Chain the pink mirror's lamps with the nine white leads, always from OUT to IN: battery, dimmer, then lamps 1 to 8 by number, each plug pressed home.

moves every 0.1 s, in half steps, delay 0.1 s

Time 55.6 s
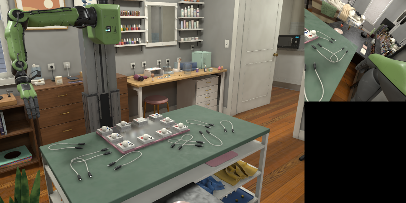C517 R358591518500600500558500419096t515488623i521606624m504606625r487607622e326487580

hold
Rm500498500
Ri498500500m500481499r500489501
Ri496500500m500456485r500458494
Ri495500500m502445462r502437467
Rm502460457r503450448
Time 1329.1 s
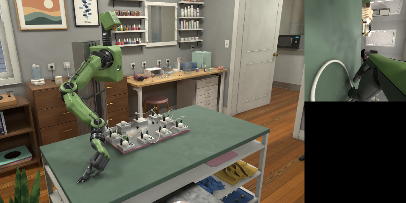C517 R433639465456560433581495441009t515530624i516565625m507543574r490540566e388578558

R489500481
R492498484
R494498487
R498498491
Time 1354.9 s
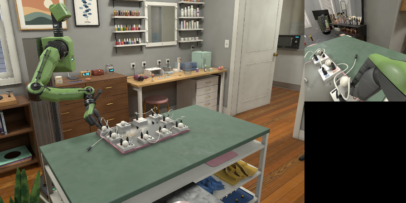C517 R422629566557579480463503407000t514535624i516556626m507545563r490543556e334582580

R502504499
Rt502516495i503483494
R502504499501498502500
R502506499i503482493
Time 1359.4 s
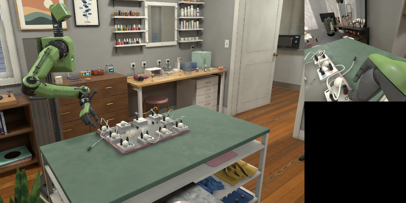C517 R416626567559578481470499405012t515528624i515566625m506544573r490540566e331570573

R482446497479498507500m500500501
R500458482474492519500
R511462470472488523500
R513462466471488524500
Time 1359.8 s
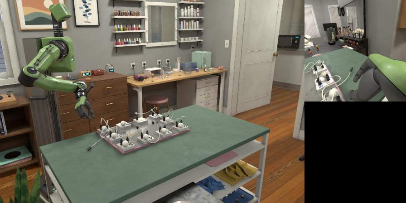C517 R411616567556578471472485405012t515528624i515566625m506544574r490540566e335557568

R515460464471490524500
R518458462472490526500
R515462459470492527500
R511470457472492529500
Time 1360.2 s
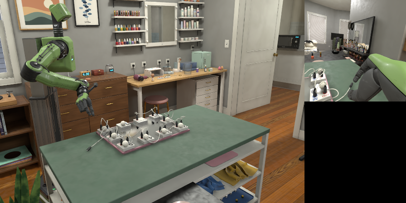C517 R413608559544580459484462409012t515528624i515566625m506544574r490540566e340550565

R506480454473496530500
R500484453477498532500
R493490451479500531500
R488494448480500532500
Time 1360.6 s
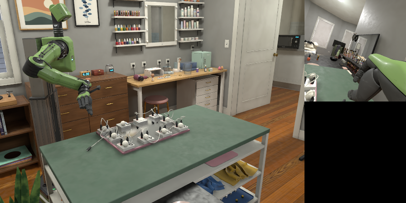C517 R414603549529579446498444417012t515528624i515566625m506544574r490540566e344545564

R482498447481502534500
R477500444482506535500
R472500445481508534500
R468500443482510535500
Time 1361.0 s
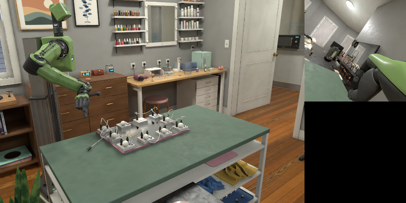C517 R410603538509576435511435425012t515528624i515566625m506544574r490540566e346542564

R463502443482512535500
R457504442484514534500
R454502442487514534500
R449500441488516533500
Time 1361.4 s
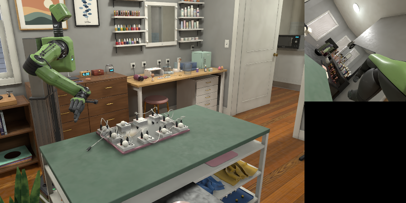C517 R402603526486567427522430432012t515528624i515566625m506544574r490540566e345543564

R444500442490516535500
R440500443491518533500
R437500443491518533500
R433502444494520534500
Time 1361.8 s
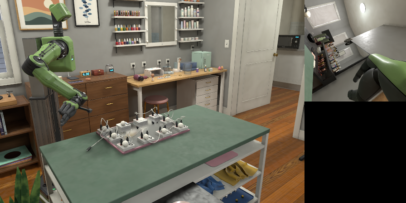C517 R390602513462555426532432434012t515528624i515566625m506544574r490540566e344544564

R430502444494520534500
R427502443497520534500
R422502440500520534500
R419500437501520533500
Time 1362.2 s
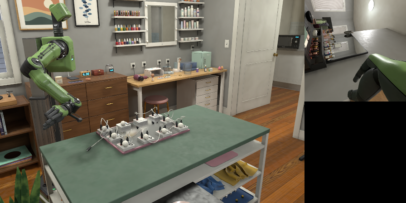C517 R374603502440541431538438431012t515528624i515566625m506544574r490540566e341546565

R420502434504518533500
R418502433508516532500
R417502428511514529500
R419502427513510525500
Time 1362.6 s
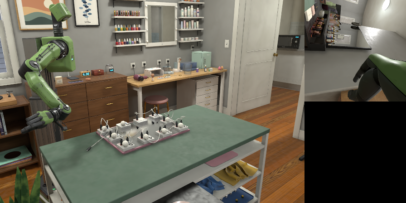C517 R357602489424526441542450424012t515528624i515566625m506544574r490540566e337550565

R423502429515506521500
R430502434517504520500
R448500450514500514500
R466498466509498508500
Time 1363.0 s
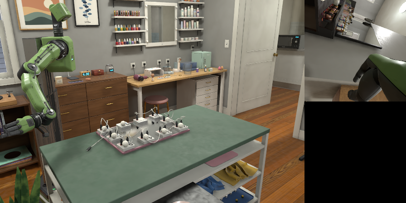C517 R340602475416519449544466417012t515528624i515566625m506544574r490540566e335553566

R486498483
R496500495
hold
R501500502500500500500
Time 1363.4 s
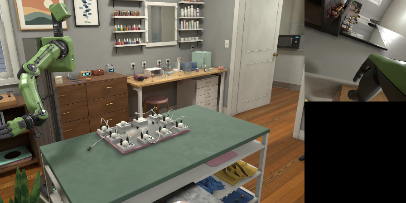C517 R335602470416518449545471416012t515528624i515566625m506544574r490540566e335554567

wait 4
R500494500
R500482500e500484500
R500468500e500468500
R501460502e500460500
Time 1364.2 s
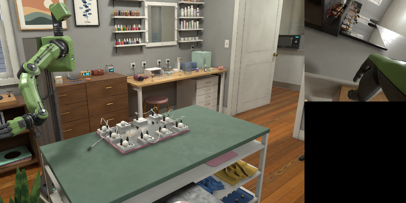C517 R335601470416518449545471416012t515528624i515566625m506544574r490540566e335553567

R500464503e500466500
hold
hold
hold
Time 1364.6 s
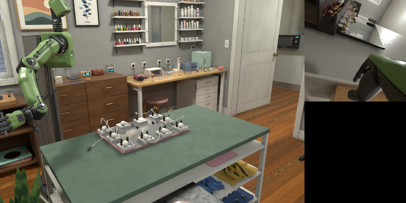C517 R335594470416518449545471416012t515528624i515566625m506544574r490540566e335546567

hold
hold
hold
R500498500 B497500506
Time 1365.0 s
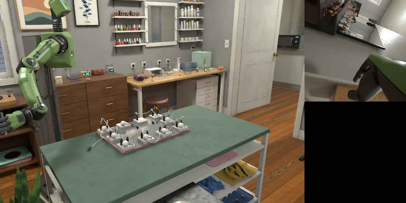C517 R335595470416518449545471416012t515528624i515566625m506544574r490540566e335547567

B492500517
B485500532
R501498502 B478499546
B472499558
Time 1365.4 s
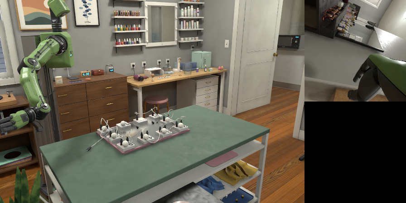C517 R341595471418518445549471418012t515528624i515566625m506544574r490540566e337546567

R503498503 B468498567
R501500502 B465498574
B462497579
B461497582
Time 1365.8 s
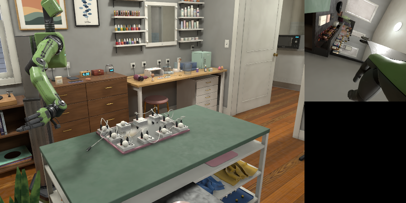C517 R368595476429518432563471428012t515528624i515566625m506544574r490540566e346546570

B461497582
B463497578
B465497571
B469498563
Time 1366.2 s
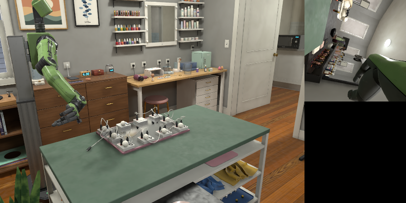C517 R400594490447518417577471444012t515528624i515566625m506544574r490540566e357546576

R500500500 B474498552
B480499541
R500500500 B486499528
R499500498 B493499513
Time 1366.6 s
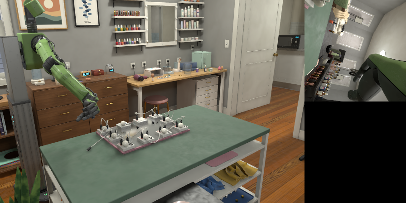C517 R420595504460518410585471457012t515528624i515566625m506544574r490540566e364546582

R497500497 B498499508
B500499510
B501499513
B500499509
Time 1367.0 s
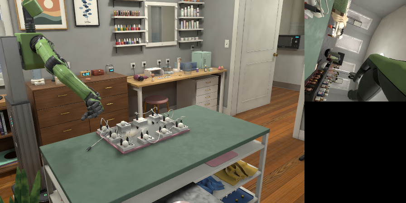C517 R424595507464518409587471460012t515528624i515566625m506544574r490540566e365546584

hold
hold
R496506501501498502500 B500500500
R486534509504494507500
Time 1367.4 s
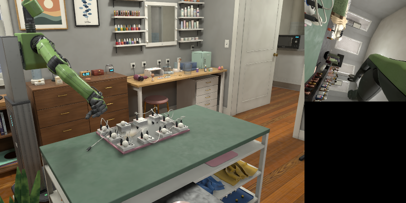C517 R427595509465518408588471461012t515528624i515566625m506544574r490540566e367546585

R473562517509488514500
R463580518517484514500
R464582519523484509500
R472580526527486504500
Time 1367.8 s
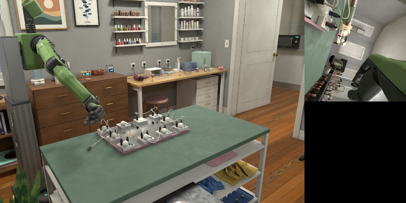C517 R423605512471521407592480467012t515528624i515566625m506544574r490540566e363547583

R484574531528488500500
R490568532529490497500
R489562527527492495500
R490546519522496498500
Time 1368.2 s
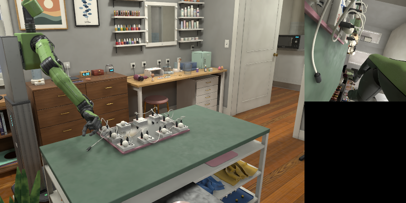C517 R419621518479539410595487472012t515528624i515566625m506544574r490540566e359548581

R492530512514498499500
R496514508507498499500
hold
hold
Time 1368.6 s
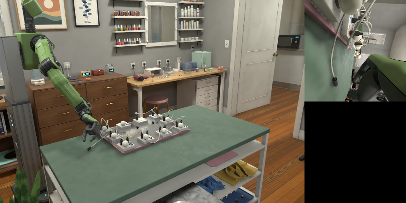C517 R417629521482549415595488473012t515528624i515566625m506544574r490540566e358549581

hold
hold
R500500500
R500518503507502499500
R499548506517506499500
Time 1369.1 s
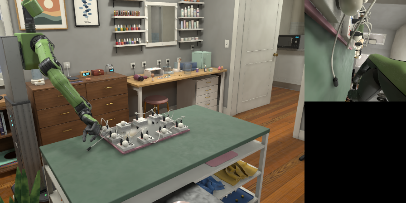C517 R417629521482549415596489473012t515528624i515566625m506544574r490540566e358549581

R498564507521506501500
R499554506515504503500
R501530502508502504500
R501512502
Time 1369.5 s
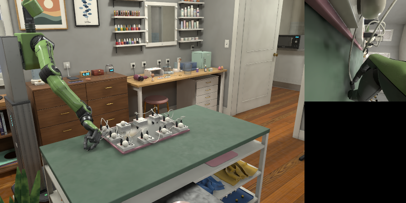C517 R417640522478559422594493468012t513528624i515566625m506544574r490540566e355558584

hold
Rt504500500
Rt504505500i501495500
hold
Ri501494500
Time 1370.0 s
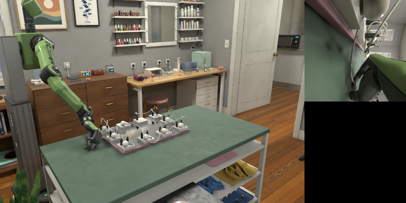C517 R417641523477559422594494468012t511528624i515566626m506544574r490540566e355560585

R499504498t503505500i501493499
Rt503505500i501492499
Rt503505500i501492499
Rt503505500i501492499
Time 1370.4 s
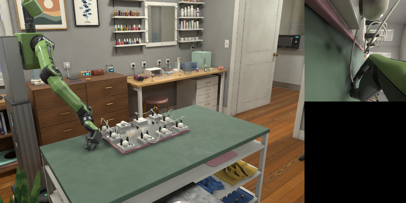C517 R417640523478559422594493468005t512533624i515563626m506544574r490540566e355560585

Rt502505500i501492499
Rt502505500i501491499
Rt502502499i501494498
Rt503507497i502489496m500500498r500500499
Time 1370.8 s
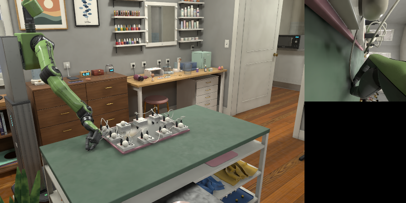C517 R417640523478559422594493468001t513537625i515561627m506544574r490540566e356560584

Rt503512496i503484494m500500497r500500497
Rt503512496i503483494m500500497
Rm500500497r500500497
Rm500500497r500500497
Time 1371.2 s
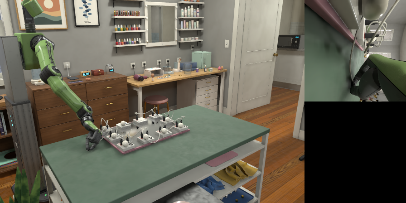C517 R417640523478559422594493468000t513538624i515560626m506544572r490540563e356560584

Rm500500497
Rm500500497r500501497
hold
Rm500500497r500501497
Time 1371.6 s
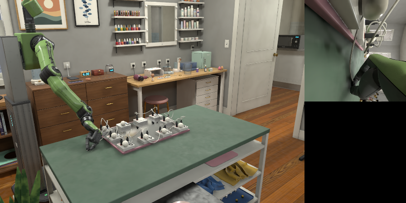C517 R417640523478559422594493468000t514538624i515560626m506544568r490541559e355560584

hold
Rm500500497r500501498
hold
R497502500500500500500m500501498r500501499
R497492500499498498500
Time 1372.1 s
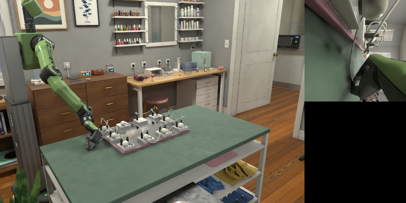C517 R417640523478559422594493468000t514538624i515560626m507544564r490542557e355560584

R497482500496498498500
R497470500492498496500t501510497i502487496m500500499r500501499
R500468503492498496500t500506498i501491497
R500476503495496497500t501505499i501493498m500499501r500500501
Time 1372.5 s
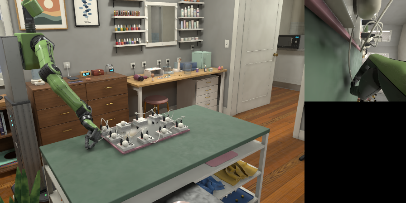C517 R417637522480557421595491469000t514537624i516559626m507545563r490543556e356556582

R498486501m500499502r500499502
Rt501507498m500499502r500499502
Rm500500502r500499502
R501500502
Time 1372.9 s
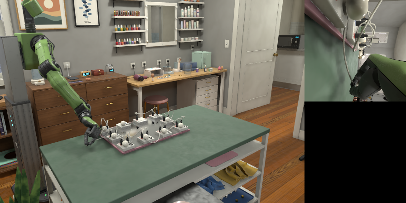C517 R417634523482556419595489471000t514536625i516558626m507544564r490542557e356551581

hold
hold
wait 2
R499498498
hold
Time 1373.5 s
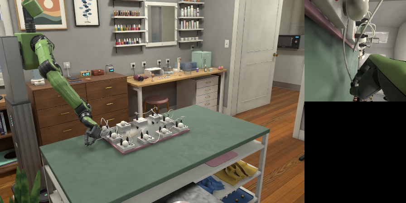C517 R417634523482556419595489471000t513536624i516559626m507544566r490542559e356552581

hold
R500498500
hold
R500498503499502498500
R494490518497510487500
R485484536495518475500
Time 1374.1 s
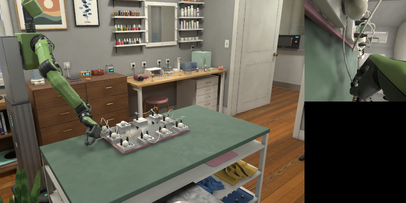C517 R417633523482555419595487470000t513536624i516559626m507544566r490542559e356551581

R477480545493522470500
R467480545493522467500t501508497i501492497
R467478545493520467500t501509497i501490497m500500499r500501499
R470474546495518465500t502510497i502489497m500500498r500501498
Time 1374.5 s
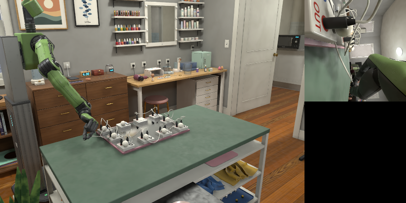C517 R412629532482556419584466458000t513537624i516559626m507544566r490542559e356550580

R479470546493516464500t502512496i502488496
R483468545495514463500t502513496i502487495m500500498
R490466545497510461500i502486495r500500499
R496466542498508460500
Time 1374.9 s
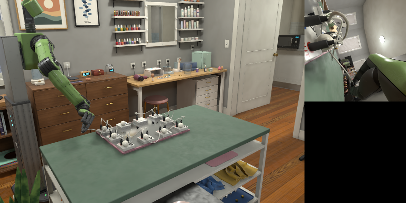C517 R408623541489557419567444451000t513537624i516558626m507545563r490543557e357548580

R503464539499506462500
R508466538499502462500
R515464537502500462500
R517468533503498463500t502509497i502491497
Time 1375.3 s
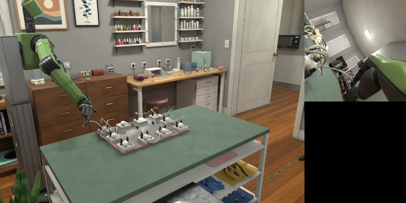C517 R409616549503558419548428450000t513537624i516558626m507545563r490543556e359546580

R512480521502498475500t501508498i501492498
Rt501506498i500494498m500500501r500500501
Rm500500502
Ri501493498r500499502
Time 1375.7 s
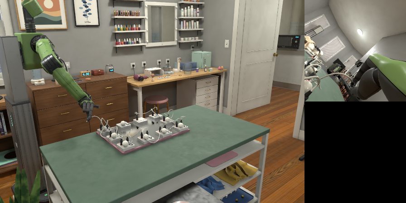C517 R412613553512558420537422449000t513536624i516559626m507545563r490543556e361544581

R500498503499500498500m500500502
R510486515501498486500
R520476527504496471500
R528472534508494462500
